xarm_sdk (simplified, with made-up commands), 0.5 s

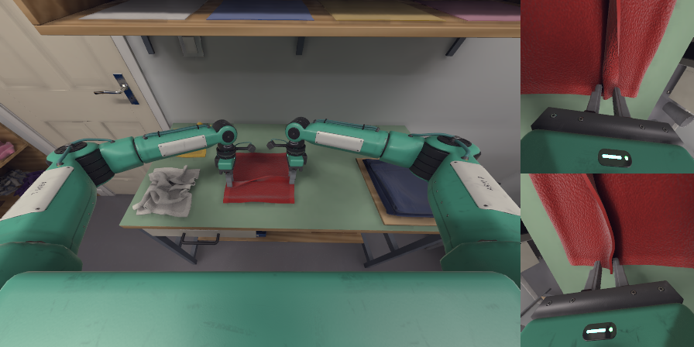R 548 -127 849, -29 0 -96, 96 -1 -29, 22. L 534 121 848, -30 0 -95, -95 1 30, 22. Base. Head 0 52. Camera 131 0 1422, 61 0 -79, 0 -100 0
right.set_servo_cartesian([547.9, -127.2, 848.9, -162.9, 0.0, 89.3])
right.set_gripper_position(171)
left.set_servo_cartesian([534.3, 121.1, 847.5, 162.7, 0.1, -90.4])
left.set_gripper_position(168)
base.move(0.0, 0.0, 0.0)
head.move(0.0, 52.0)

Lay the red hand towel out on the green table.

right.set_servo_cartesian([561.4, -127.5, 846.2, -172.4, 0.0, 89.7])
left.set_servo_cartesian([552.5, 120.8, 845.2, 172.2, 0.2, -90.3])
base.move(0.0, 0.2, 0.0)
